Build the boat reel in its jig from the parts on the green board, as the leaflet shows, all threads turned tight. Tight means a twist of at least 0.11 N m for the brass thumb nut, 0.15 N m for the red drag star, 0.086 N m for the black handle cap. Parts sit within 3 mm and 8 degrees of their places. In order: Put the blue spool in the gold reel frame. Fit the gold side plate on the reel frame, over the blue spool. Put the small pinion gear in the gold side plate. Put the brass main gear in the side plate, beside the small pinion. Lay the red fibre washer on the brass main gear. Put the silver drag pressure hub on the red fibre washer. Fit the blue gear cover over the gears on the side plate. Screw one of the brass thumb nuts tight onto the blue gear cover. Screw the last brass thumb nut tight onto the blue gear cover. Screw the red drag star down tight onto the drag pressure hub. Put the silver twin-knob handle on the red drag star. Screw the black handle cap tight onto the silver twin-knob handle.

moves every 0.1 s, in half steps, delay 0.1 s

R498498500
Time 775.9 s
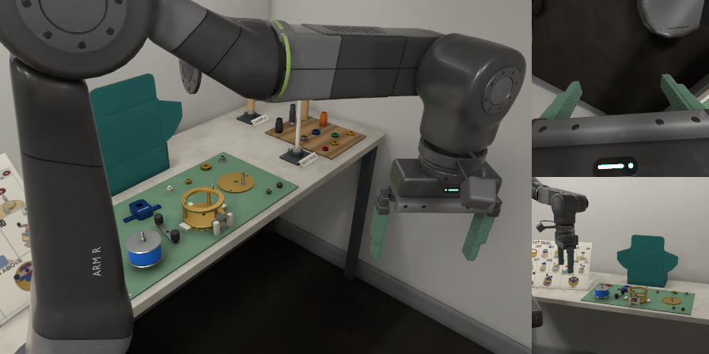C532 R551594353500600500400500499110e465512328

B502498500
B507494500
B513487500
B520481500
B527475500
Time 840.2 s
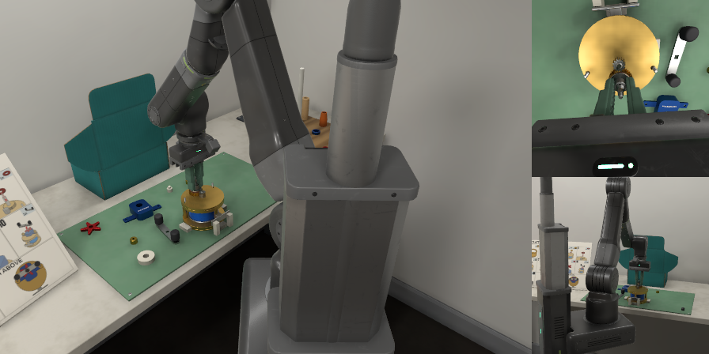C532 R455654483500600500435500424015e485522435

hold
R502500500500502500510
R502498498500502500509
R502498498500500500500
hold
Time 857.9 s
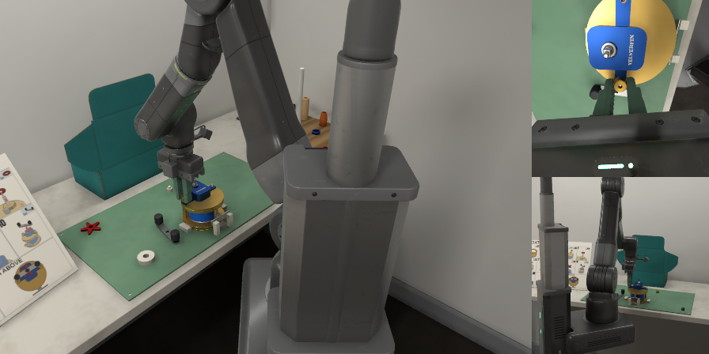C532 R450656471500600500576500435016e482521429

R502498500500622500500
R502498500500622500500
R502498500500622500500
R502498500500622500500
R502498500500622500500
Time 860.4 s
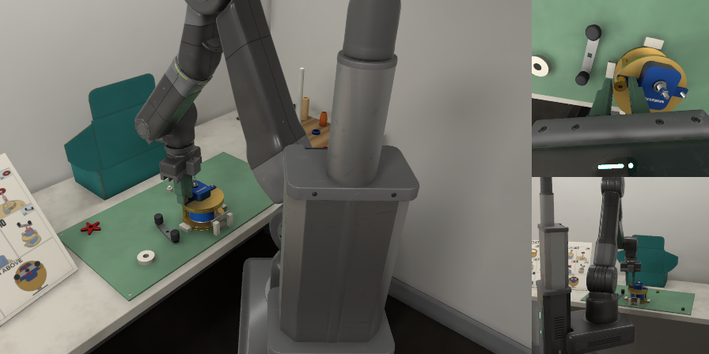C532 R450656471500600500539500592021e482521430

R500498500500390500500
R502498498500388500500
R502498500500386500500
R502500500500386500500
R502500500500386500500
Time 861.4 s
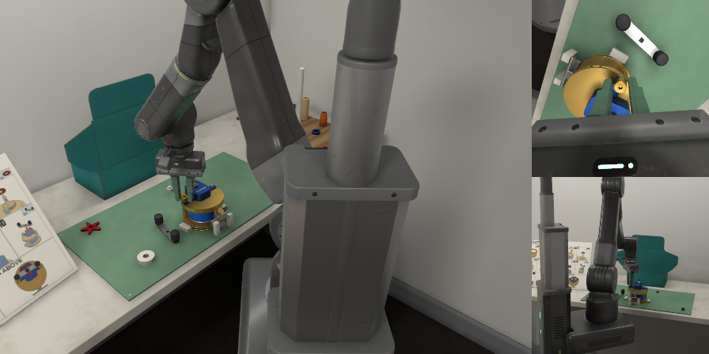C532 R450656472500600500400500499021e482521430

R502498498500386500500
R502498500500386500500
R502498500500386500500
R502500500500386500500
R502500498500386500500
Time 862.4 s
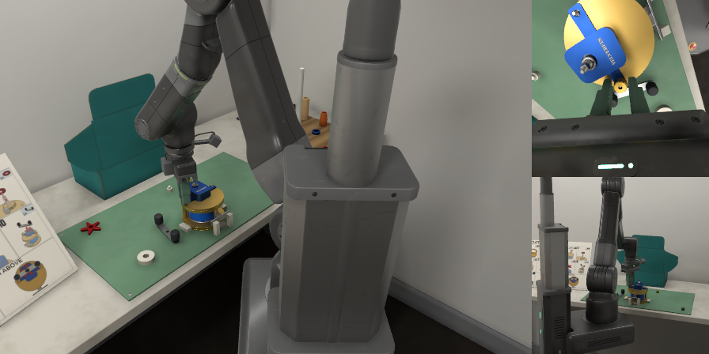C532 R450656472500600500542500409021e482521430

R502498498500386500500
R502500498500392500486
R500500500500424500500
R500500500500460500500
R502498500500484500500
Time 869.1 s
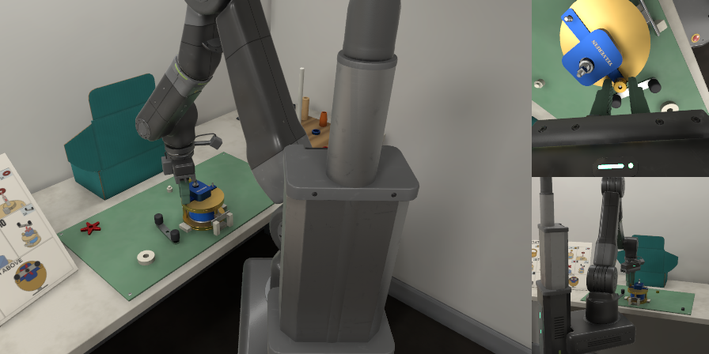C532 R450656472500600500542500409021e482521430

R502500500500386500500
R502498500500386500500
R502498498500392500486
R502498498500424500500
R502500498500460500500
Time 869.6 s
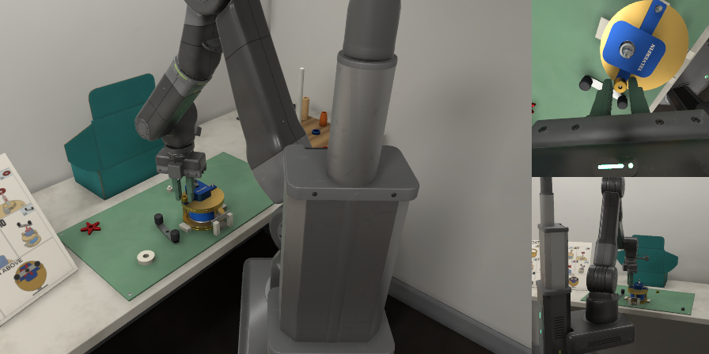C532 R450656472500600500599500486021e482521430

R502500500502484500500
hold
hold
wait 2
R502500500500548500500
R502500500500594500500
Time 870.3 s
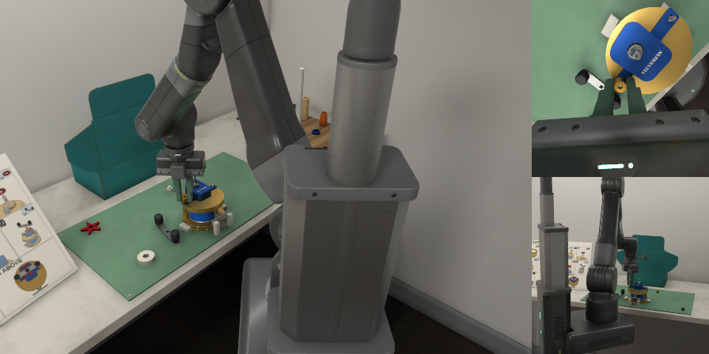C532 R450656472500600500600500498016e482521430

R502500500500612502500
R502500500500612502500
R502500500500614500500
R502500500500614500500
R502500500500614500500
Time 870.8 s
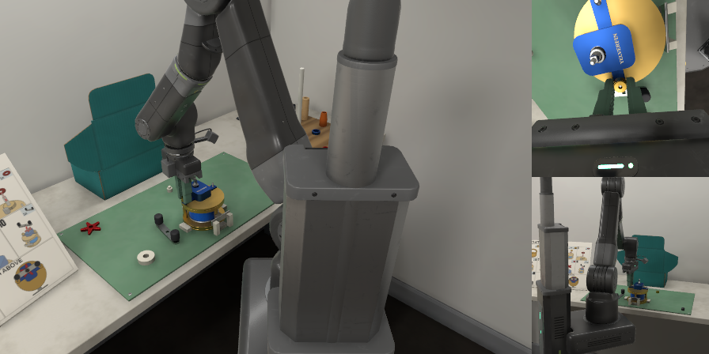C532 R450656472500600500556500417016e482521430

R502500500500614500500
R502500498500614500500
R502500498500614500500
R502500498500614500500
R502500498500614500500
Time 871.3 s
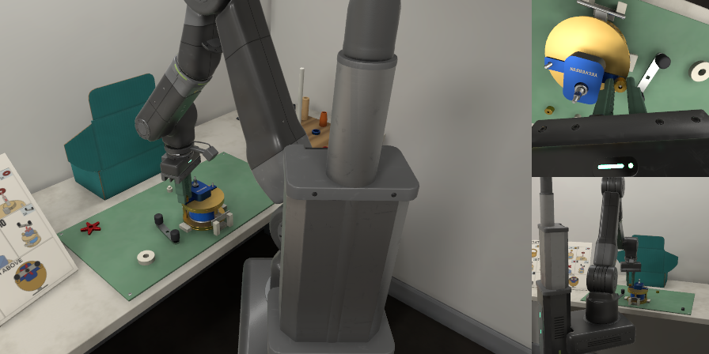C532 R450656472500600500456500410016e482521430

R502500498500614500500
R502500498500614500500
R502500498500614500500
R502500498500614500500
R502500498500614500500
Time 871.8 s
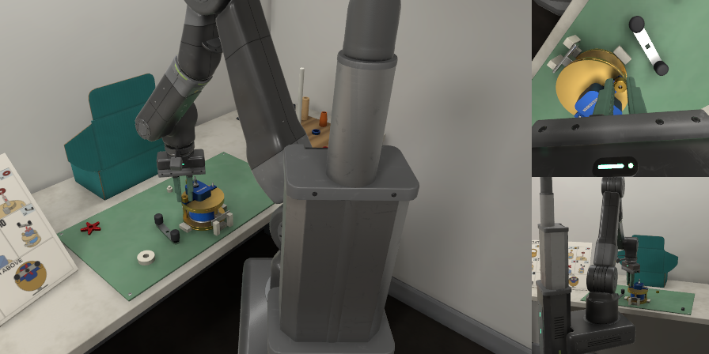C532 R450656472500600500400500493016e482521430

R502500498500614500500
R502500498500614500500
R502500498500614500500
R502500498500614500500
R500500498500614500500
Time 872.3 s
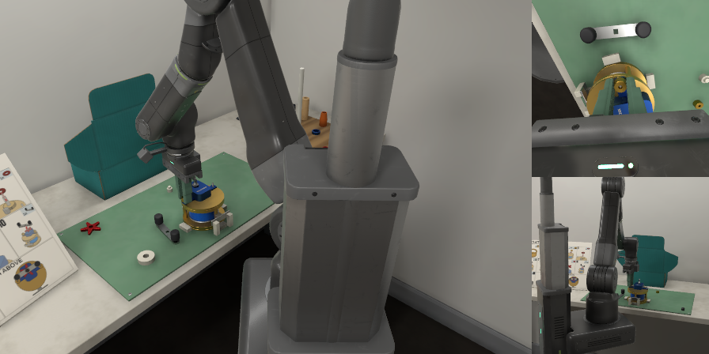C532 R450656472500600500444500583016e482521430

R500500498500614500500
R500498500500608500500
R500500500500578500500
R500500500500542500510
R502500500500516500505
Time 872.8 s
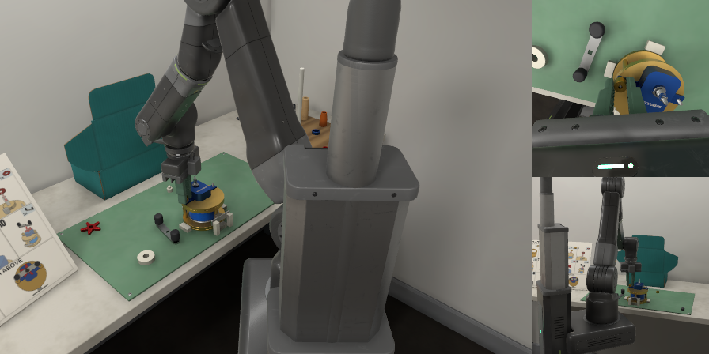C532 R450656472500600500534500594016e482521430

hold
hold
R500498498502492500500
R500498498502454500500
R502498498500412500500
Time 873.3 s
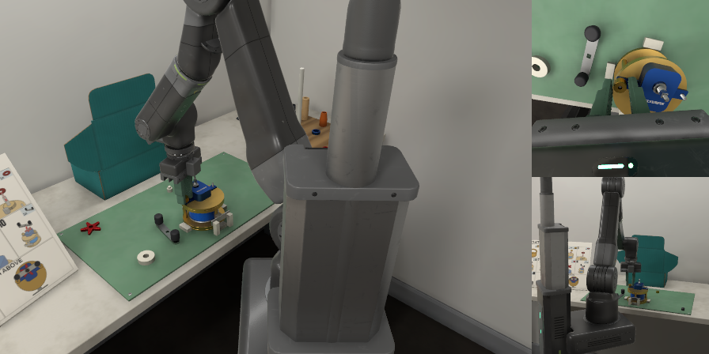C532 R450657472500600500539500592021e482521430

R502500500498390500500
R502498500500386500500
R502498500500386500500
R502498498500386500500
R502500500500386500500
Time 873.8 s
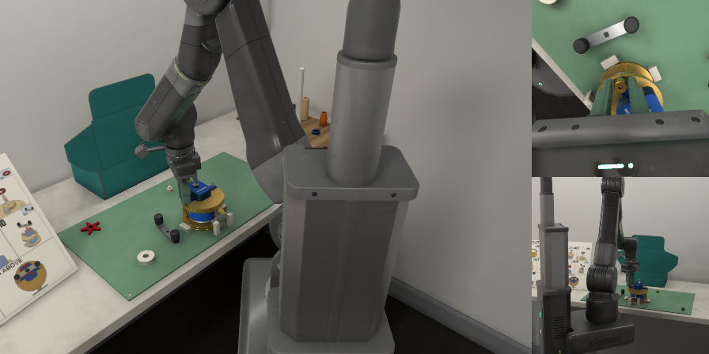C532 R450656472500600500458500591021e482521430

R502500500500386500500
R502500500500386500500
R502498498500386500500
R502498498498386500500
R502498500500386500500
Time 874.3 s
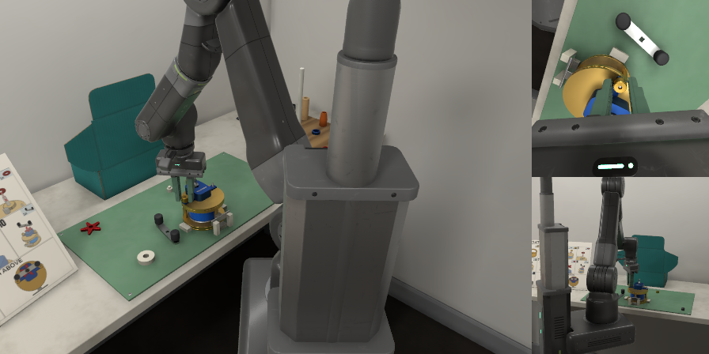C532 R450657472500600500400500499021e482521430

R502500500500386500500
R502500498500386500500
R502498498500386500500
R502498500500386500500
R502498500500386500500
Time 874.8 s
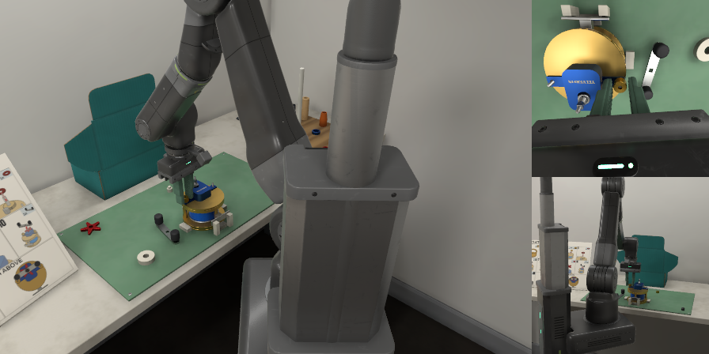C532 R450657472500600500451500413021e482521430

R502500500500386500500
R502500498500386500500
R502500498500386500500
R502498498500386500500
R502498500500386500500
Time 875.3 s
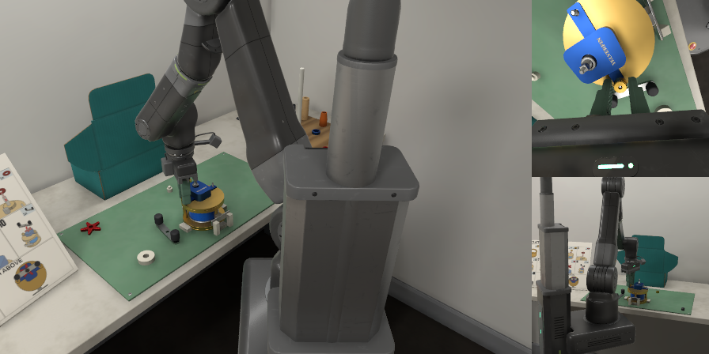C532 R450657472500600500551500414021e482521430

R502498500500386500500
R502500500500392500486
R502500498500424500500
R502498498500460500500
R502498500500484502500
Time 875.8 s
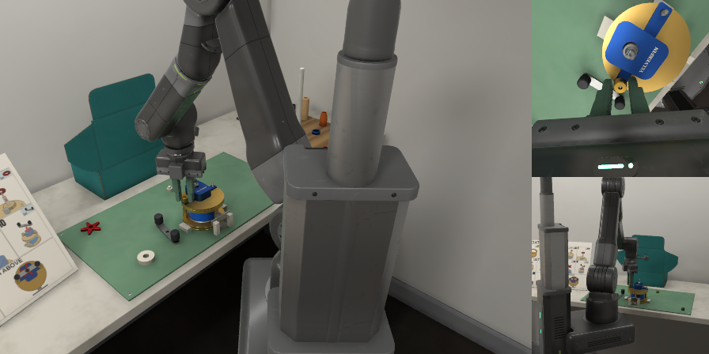C532 R450657472500600500600500490020e482522430

hold
hold
hold
hold
R502498500502546500500
R502498500502592500500
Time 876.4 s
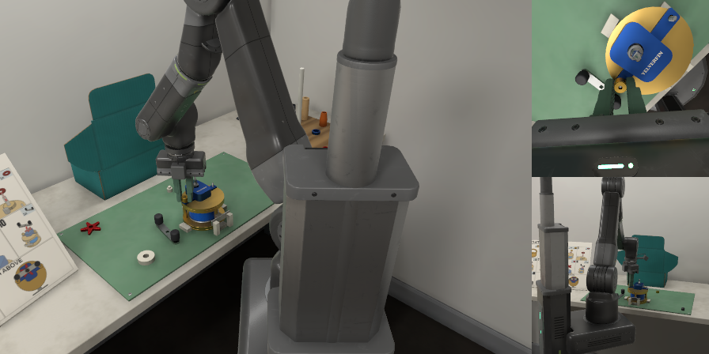C532 R450657472500600500600500494016e482521430

R502498498500612500500
R502498498500614500500
R502498498500614500500
R502498498500614500500
R502498500500614500500
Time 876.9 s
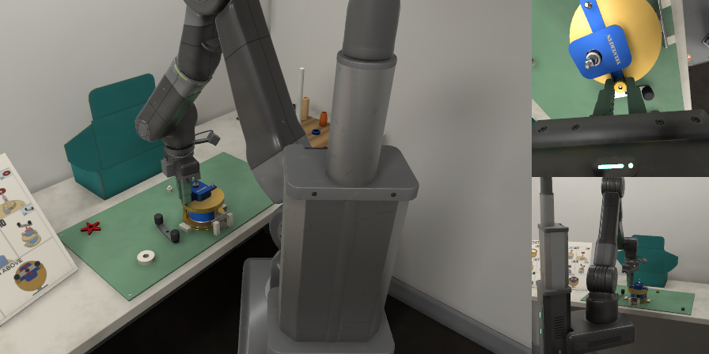C532 R450657472500600500547500412016e482521430

R502498500500614500500
R502498498500614500500
R502498498500614500500
R502498498500614500500
R502498498500614500500
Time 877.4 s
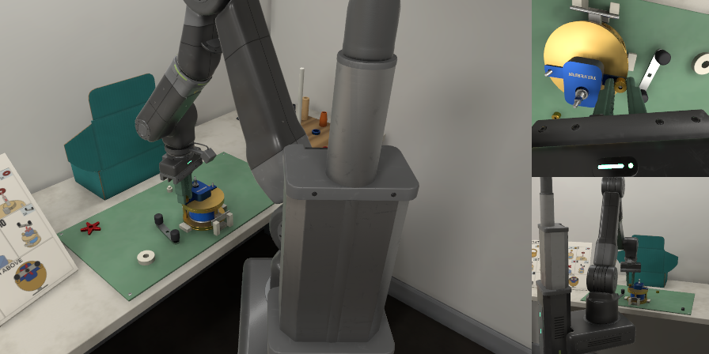C532 R450657472500600500447500415016e482521430

R502498498500614500500
R502498498500614500500
R502498498500614500500
R502498498500614500500
R502498498500614500500
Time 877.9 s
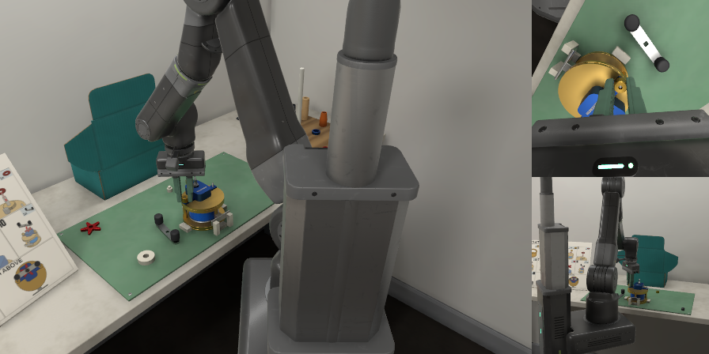C532 R450657472500600500400500503016e482522430

R502498498500614500500
R502498498500614500500
R502498498500614500500
R502498500500614500500
R502498500500614500500
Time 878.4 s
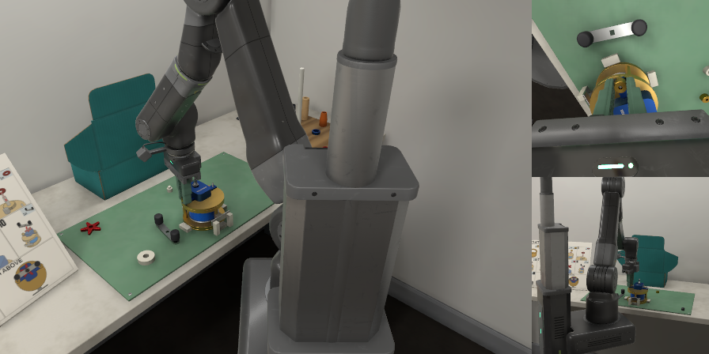C532 R450657472500600500453500588016e482521430

R502498500500614500500
R500498498500608500500
R500498498500578500500
R502498500500542500510
R502498500500516500506
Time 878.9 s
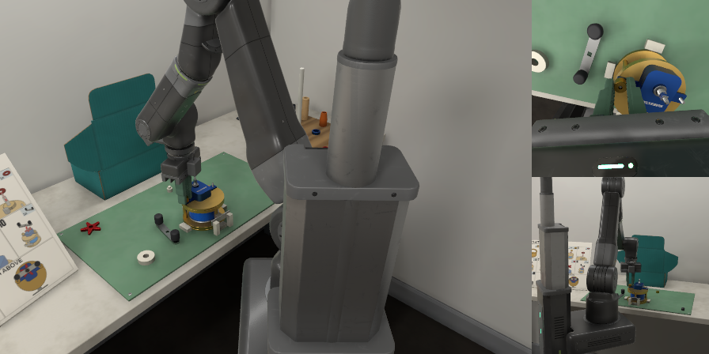C532 R450657472500600500537500593016e482521430

hold
hold
hold
hold
R502498498500492500500
R502498498500454500500
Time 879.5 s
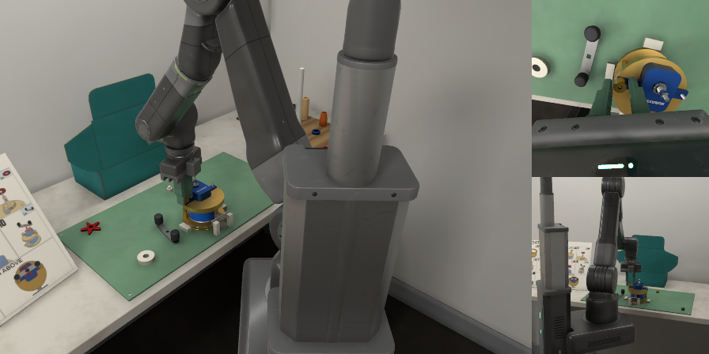C532 R450657472500600500541500591022e482521430

R502500498500412500500
R502500500500390500500
R502498500500386500500
R502498500500386500500
R502498498500386500500
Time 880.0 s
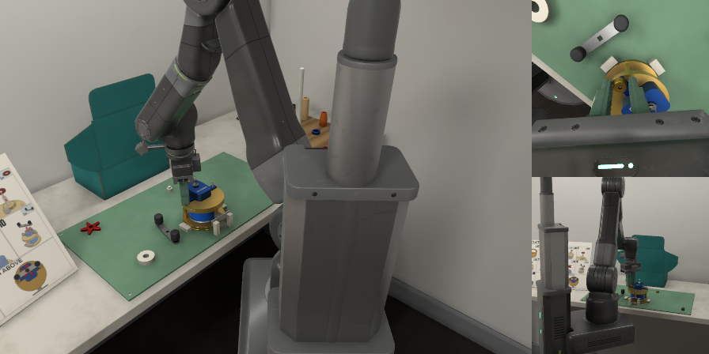C532 R450657472500600500468500595022e482521430

R500500498500386500500
R500500498500386500500
R502500500500386500500
R502498500500386500500
R502498500500386500500
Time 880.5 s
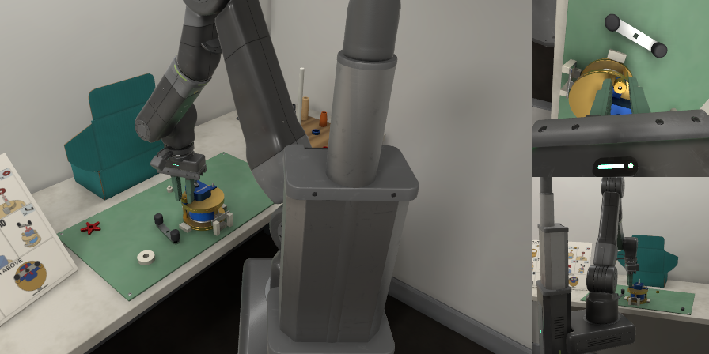C532 R450657472500600500402500519022e482522430

R502498498500386500500
R502498498500386500500
R502498500500386500500
R502500500500386500500
R502500500500386500500
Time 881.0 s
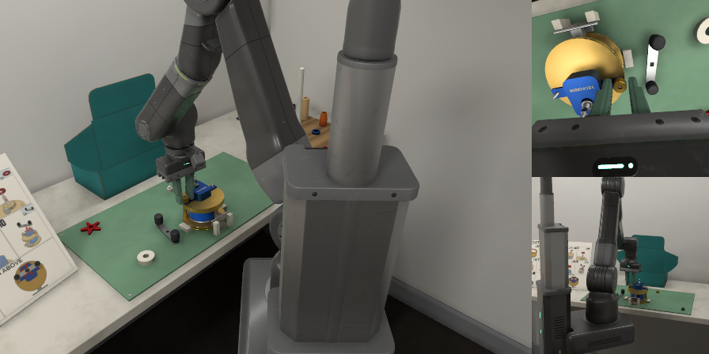C532 R450657472500600500434500425022e482521430

R502500498500386500500
R502498498500386500500
R502498500500386500500
R502498500500386500500
R502500500500388500500
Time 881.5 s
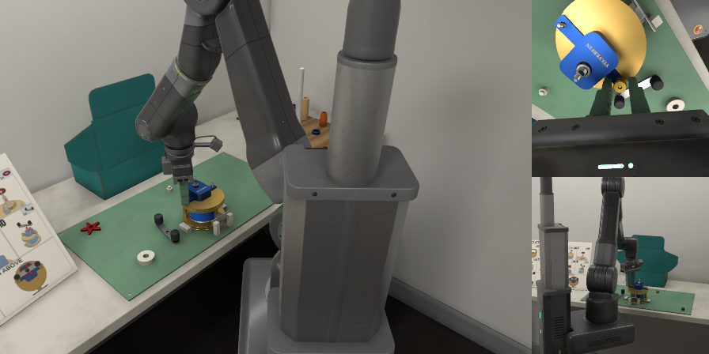C532 R450657472500600500532500405022e482521430

R502500498500386500500
R502498498500386500500
R502498498500392500486
R502498500500424500500
R502500500500460500500
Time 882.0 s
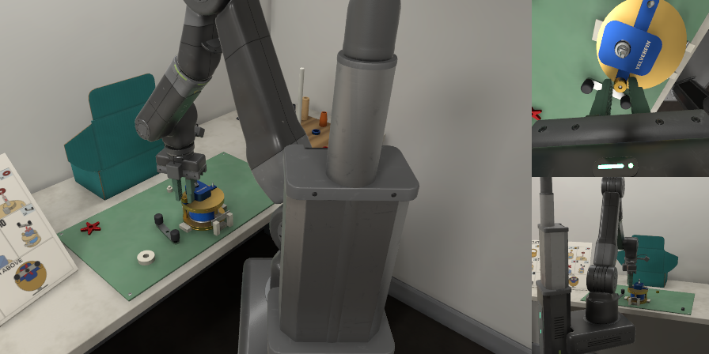C532 R450657472500600500598500479022e482522430

R502500500500484500500
hold
hold
hold
hold
R502500498502548500500
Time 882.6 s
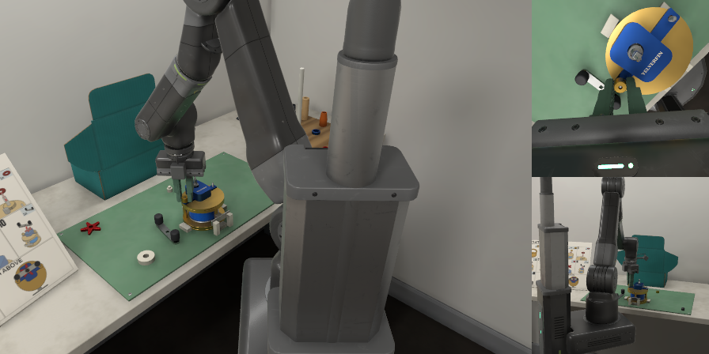C532 R450657472500600500600500497016e482522430

R502500498502598500500
R502500498500618500500
R502500498500620502500
R502500498500620502500
R502500498500620500500
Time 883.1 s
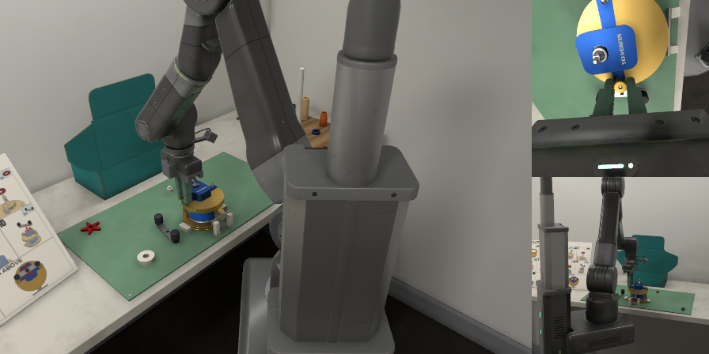C532 R450657472500600500561500421016e482521430

R502500500500620500500
R502500500500620500500
R502500500500620500500
R502500500500620500500
R502500500500618500500
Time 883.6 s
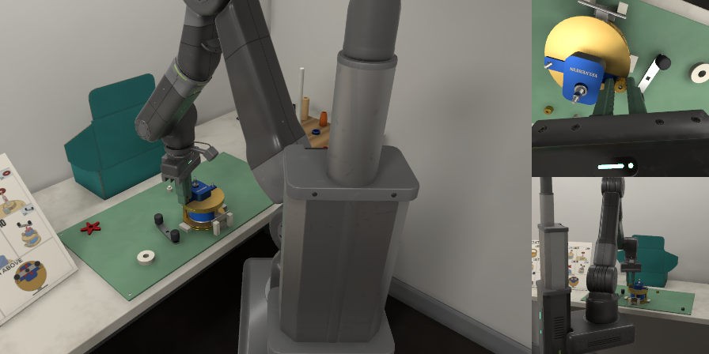C532 R450657472500600500467500406016e482522430

R502500500500618500500
R502500500500620500500
R502500500502620500500
R502500500502620500500
R502500500500620500500
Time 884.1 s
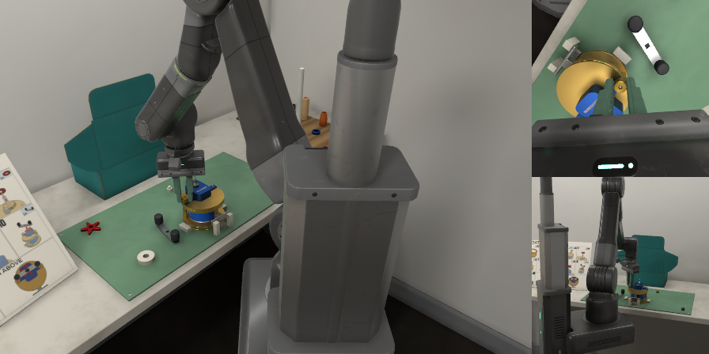C532 R450657472500600500400500497016e482522430

R502500500500620500500
R502500500500620500500
R502500500500620500500
R502500500502620500500
R502500498502620500500
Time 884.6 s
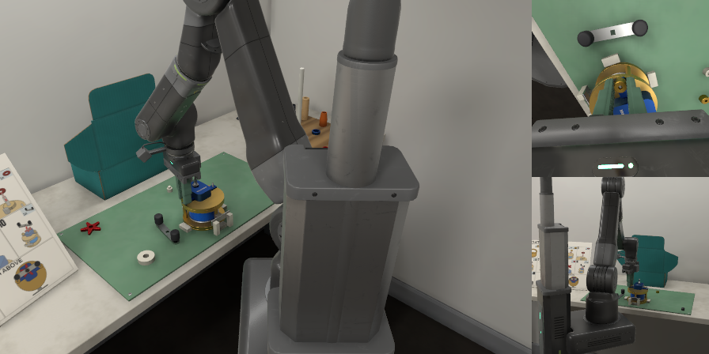C532 R450657472500600500452500588016e481522430

R502500498500614500500
R502500498500580500500
R502498500500544500500
hold
hold
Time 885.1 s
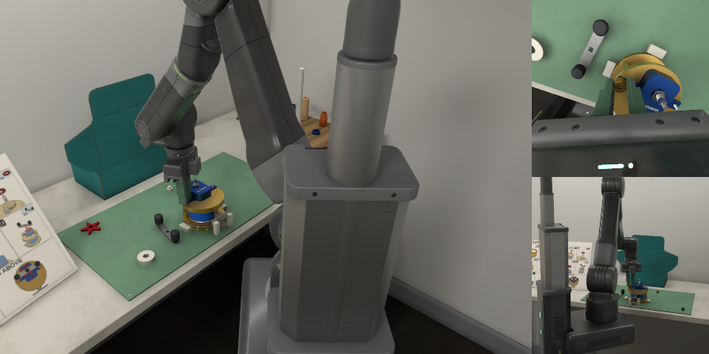C532 R450657472500600500522500598016e481522430

hold
R502498498500502500510
R502498498500502500505
hold
hold
hold
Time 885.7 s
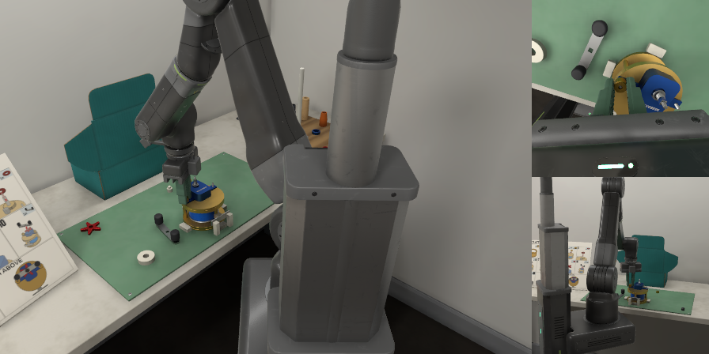C532 R450657472500600500522500597022e481522430

hold
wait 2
R502480500
R502458502502496502500
R501442512502478502500
R499440526500458500500
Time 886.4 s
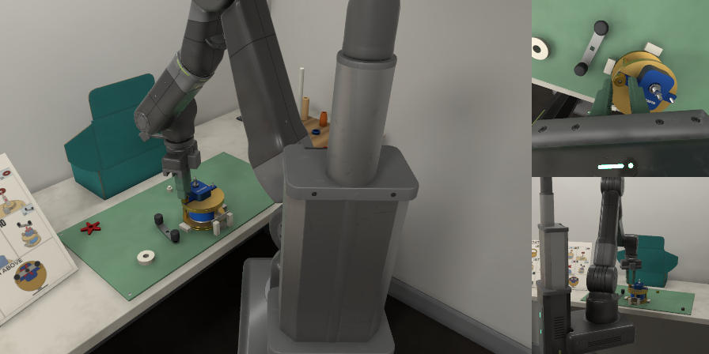C532 R450651472500600500520500598021e485520428

R495454542500438500500
R494474552500422500512
R493492556500414498500
R493500556500414498500
R494506554500414500500
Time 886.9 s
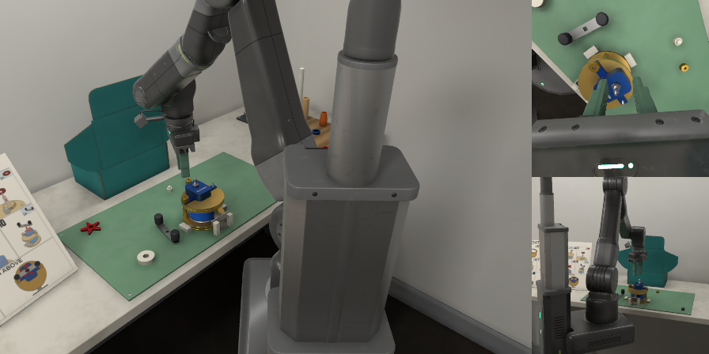C532 R448643484500600500457500590033e488519430

R494510554500414500500
R493516556500414500500
R495518556500414500500
R495522554500414500500
R494526554500414500500
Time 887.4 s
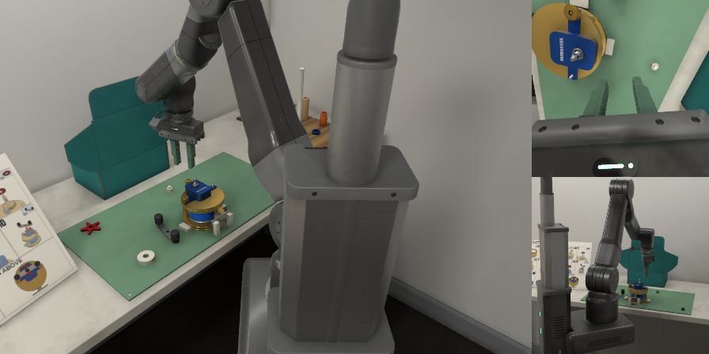C532 R446647499500600500405500533033e483525440

R494530554500412500500
R493532556502412500500
R494538554502414502500
R494546552500416500500
R496556548500422500500
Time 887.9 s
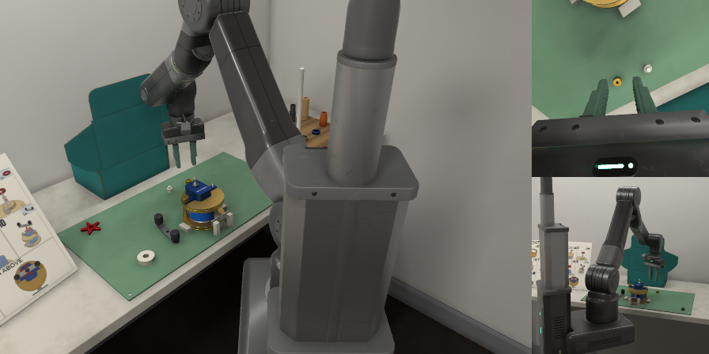C532 R444656514500600500411500455033e477534452

R495562542502434500500
R499552524502460500500
R499534508500484500500
R500514500
R502504498
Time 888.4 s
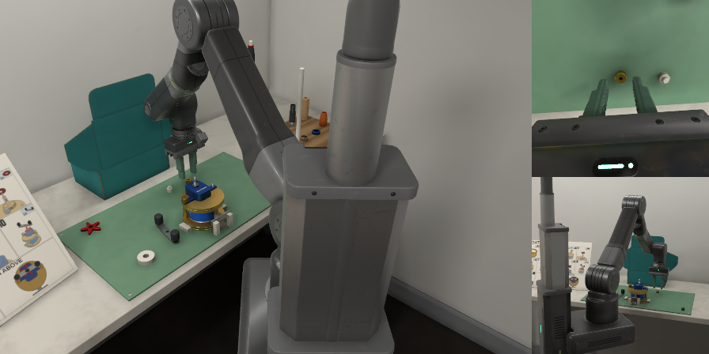C532 R443669522500600500435500424033e471544463

hold
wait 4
R500496496
hold
hold
hold
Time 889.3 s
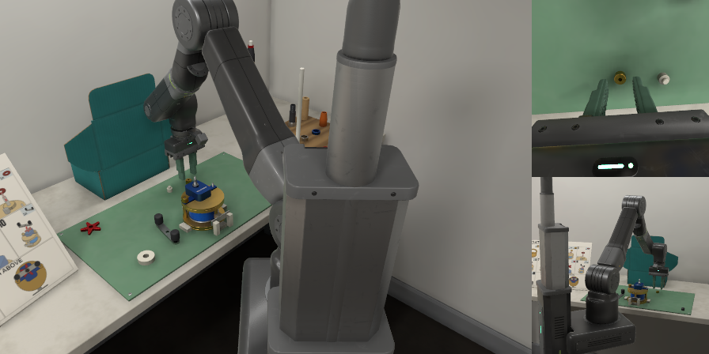C532 R443669521500600500435500424033e471545463

R502506498
R502512498
R502520498
R500522498
R500518498
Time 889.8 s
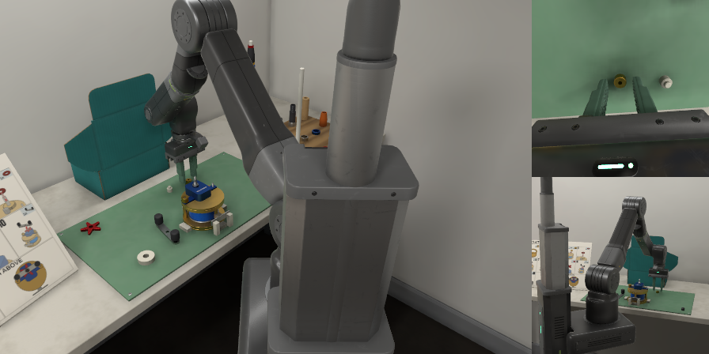C532 R443673521500600500435500424033e470546464

R500510498502500502500
R502504498
hold
hold
R502498498500500500474
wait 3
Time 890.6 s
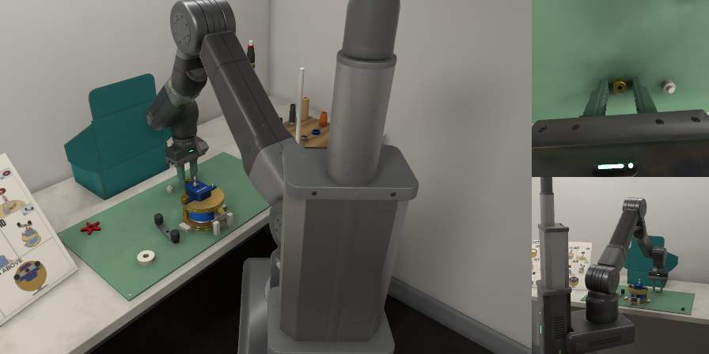C532 R443675521499600500435500424033e469547465

hold
hold
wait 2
R502482496500494500500
R507464491500484500500
R517452478500458500500
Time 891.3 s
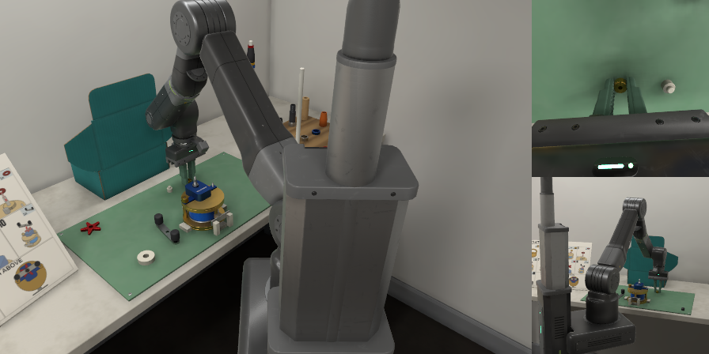C532 R443674521500600500436500423016e470547464

R527450463500432500500
R529452457500420500500
R530458455500418498500
R531464457500416498500
R531466457500416500500
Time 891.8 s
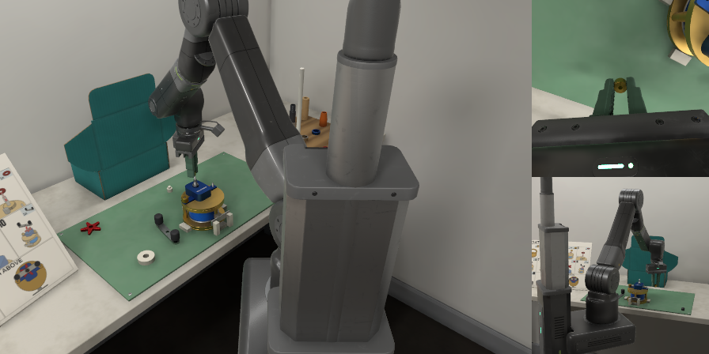C532 R449662512500600500489500401016e477536455

R531466457500416500500
R532468455500416500500
R532470455500416500500
R532472455500416500500
R532474455500416500500
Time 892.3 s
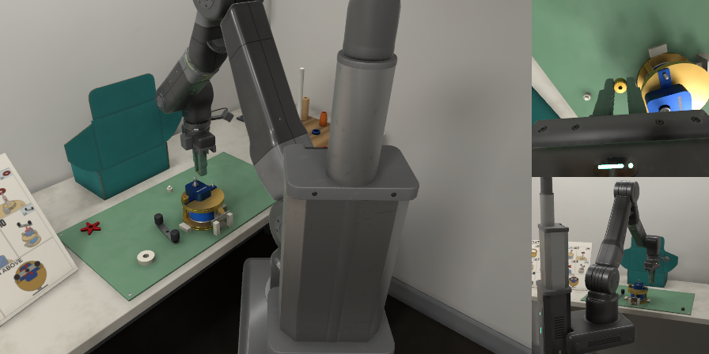C532 R457654501500600500562501421016e484526445

R531478457500416500500
R531482457500416500500
R529490459500422498500
R519502472500446498500
R510512485500470500500
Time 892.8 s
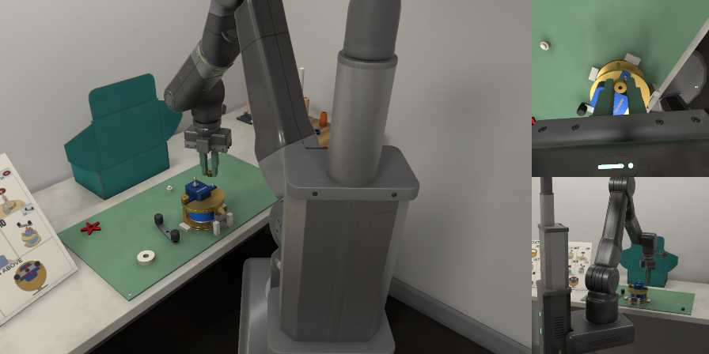C532 R465649490500600501599500485016e491520436

R505512495
hold
hold
R502498498500500500500
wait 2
R502500500
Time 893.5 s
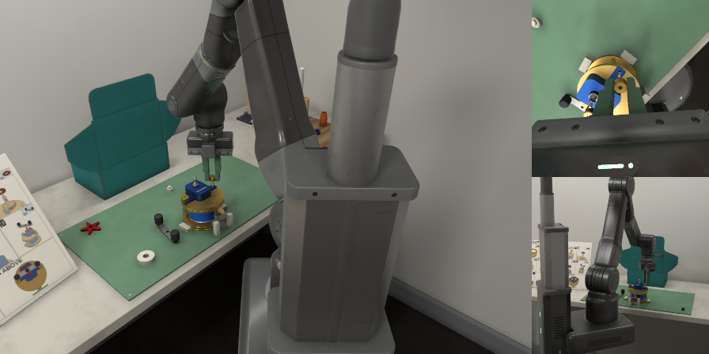C532 R466651488500600500600500499016e491520436

R502504504
R499508506
R499508506
R500508502
R502510500
R502512498
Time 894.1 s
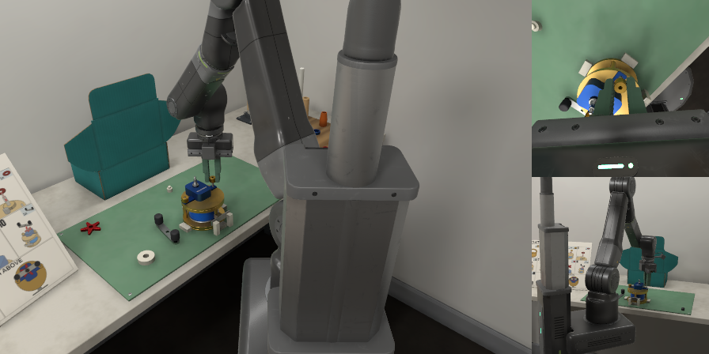C532 R466653489500600500600500499016e490521438

R502510500
R502510498
R500510498
R500510498
R502498498
